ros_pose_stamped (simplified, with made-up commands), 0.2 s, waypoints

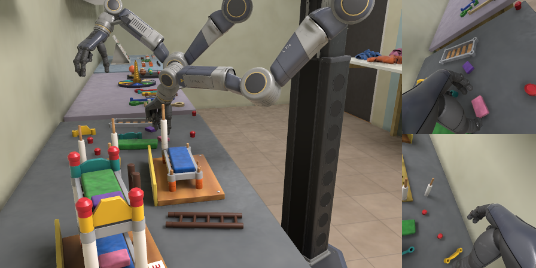R 522 -462 252, 0 -1 -100, 96 28 0, 87, tips 15 -4 124, 24 98 125, 6 98 125, -10 41 66, -21 39 60. L 347 -305 47, 0 0 -100, 3 100 0, 56, tips 15 -11 124, 24 -82 126, 6 -82 125, -10 -40 66, -21 -39 60. Base. Camera 929 761 426, -55 -78 -32, -82 58 -1
right_pose: {position: {x: 0.5220, y: -0.4621, z: 0.2524}, orientation: {x: 0.600, y: 0.800, z: -0.002, w: 0.003}}
right_gripper: {position: 0.0866}
right_thumb: {thumb_x: 0.0152, thumb_y: -0.0040, thumb_z: 0.1242}
right_index: {index_x: 0.0236, index_y: 0.0975, index_z: 0.1251}
right_middle: {middle_x: 0.0062, middle_y: 0.0976, middle_z: 0.1252}
right_ring: {ring_x: -0.0096, ring_y: 0.0406, ring_z: 0.0658}
right_little: {little_x: -0.0214, little_y: 0.0388, little_z: 0.0596}
left_pose: {position: {x: 0.3471, y: -0.3054, z: 0.0468}, orientation: {x: -0.013, y: -1.000, z: 0.000, w: 0.000}}
left_gripper: {position: 0.0561}
left_thumb: {thumb_x: 0.0150, thumb_y: -0.0112, thumb_z: 0.1244}
left_index: {index_x: 0.0237, index_y: -0.0824, index_z: 0.1255}
left_middle: {middle_x: 0.0063, middle_y: -0.0823, middle_z: 0.1255}
left_ring: {ring_x: -0.0100, ring_y: -0.0404, ring_z: 0.0662}
left_little: {little_x: -0.0214, little_y: -0.0393, little_z: 0.0596}
base: {forward: 0.0000, left: 0.0000, turn_left: 0.000}

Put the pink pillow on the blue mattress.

right_gripper: {position: 0.0861}
right_thumb: {thumb_x: 0.0148, thumb_y: -0.0040, thumb_z: 0.1242}
right_middle: {middle_x: 0.0062, middle_y: 0.0980, middle_z: 0.1252}
right_ring: {ring_x: -0.0096, ring_y: 0.0406, ring_z: 0.0659}
right_little: {little_x: -0.0212, little_y: 0.0388, little_z: 0.0597}
left_pose: {position: {x: 0.3469, y: -0.3035, z: 0.0245}, orientation: {x: -0.012, y: -1.000, z: 0.000, w: 0.000}}
left_gripper: {position: 0.0563}
left_thumb: {thumb_x: 0.0150, thumb_y: -0.0115, thumb_z: 0.1244}
left_index: {index_x: 0.0237, index_y: -0.0821, index_z: 0.1255}
left_middle: {middle_x: 0.0063, middle_y: -0.0820, middle_z: 0.1255}
left_ring: {ring_x: -0.0095, ring_y: -0.0405, ring_z: 0.0664}
left_little: {little_x: -0.0211, little_y: -0.0396, little_z: 0.0593}
base: {forward: 0.0000, left: -0.0003, turn_left: 0.001}
